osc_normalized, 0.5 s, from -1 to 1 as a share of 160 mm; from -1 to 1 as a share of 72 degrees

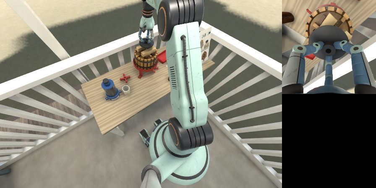R 562 -215 292, -1 0 -100, 98 19 -1, 27, tips 0 -23 146, 19 10 145, -18 11 145. Base. Camera 29 175 714, 39 -25 -89, -54 -84 0

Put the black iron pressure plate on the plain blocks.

[-0.001, 0.001, -0.167, 0.000, 0.000, 0.000, 0.82, 0.000, 0.000, 0.000, 0.000, 0.000, 0.000, -0.011, -0.007, 0.000, 0.000, 0.000, 0.000]
